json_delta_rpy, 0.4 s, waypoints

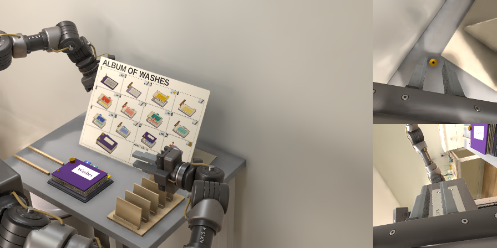R 443 -202 212, -28 96 0, 0 0 -100, 20. L 717 299 66, 23 -37 -90, -84 -54 0, 28. Camera -325 -1206 1136, 57 61 -54, 72 -69 -2

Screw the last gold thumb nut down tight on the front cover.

{"right": {"position": {"x": 0.1, "y": -0.1, "z": -0.1}}, "left": {"position": {"x": 0.0, "y": -2.1, "z": -49.8}, "rotation": {"roll": 0.0, "pitch": -0.1, "yaw": -0.1}}}
